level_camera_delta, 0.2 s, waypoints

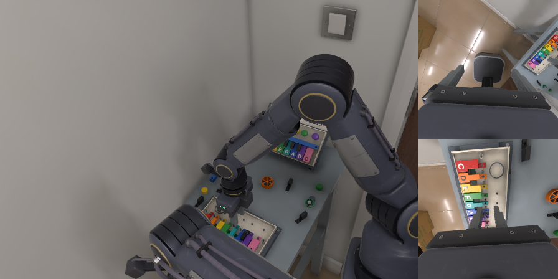R -21 837 584, 0 100 0, 55 0 83, 25. L -86 637 260, 0 100 0, 14 0 99, 110. Base. Camera 901, -8 68 73, 99 12 0

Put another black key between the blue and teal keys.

R482500563500494500500 L500500500 B500500500
